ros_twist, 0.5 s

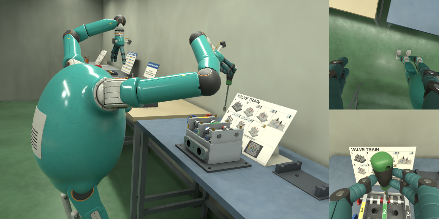R 566 -259 1276, 82 -7 -58, -8 -100 1, 22, tips 0 -20 145, 12 21 146, -12 17 146. L 337 429 1256, 0 0 -100, 0 -100 0, 126, tips 0 75 145, 12 -74 147, -12 -74 147. Base. Camera -417 -1158 1400, 56 79 -24, 82 -56 7

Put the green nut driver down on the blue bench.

right_twist: {linear: {x: -0.111, y: -0.170, z: 0.008}, angular: {x: 0.00, y: 0.01, z: 0.37}}
right_gripper: {position: 0.007}
right_thumb: {thumb_x: 0.000, thumb_y: 0.000, thumb_z: 0.000}
right_index: {index_x: 0.000, index_y: 0.000, index_z: 0.000}
right_middle: {middle_x: 0.000, middle_y: 0.000, middle_z: 0.000}
left_twist: {linear: {x: 0.001, y: 0.000, z: -0.001}, angular: {x: 0.00, y: 0.00, z: 0.00}}
left_gripper: {position: 0.126}
left_thumb: {thumb_x: 0.000, thumb_y: 0.000, thumb_z: 0.000}
left_index: {index_x: 0.000, index_y: 0.000, index_z: 0.000}
left_middle: {middle_x: 0.000, middle_y: 0.000, middle_z: 0.000}
cmd_vel: {linear: {x: 0.000, y: 0.000}, angular: {z: 0.000}}
